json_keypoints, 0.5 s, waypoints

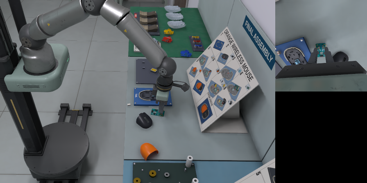R 621 -232 835, 0 0 -100, -21 -98 0, 23. Base. Camera 494 -1045 1648, 2 75 -66, 100 0 2
{"arm": {"points": [621.3, -231.9, 955.4, 625.5, -211.2, 835.4, 616.5, -252.8, 835.4]}, "base": [0.0, 0.0, 0.000]}

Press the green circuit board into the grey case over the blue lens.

{"arm": {"points": [621.8, -231.3, 945.3, 626.1, -210.6, 825.3, 616.8, -252.1, 825.4]}, "base": [0.0, 0.1, 0.000]}
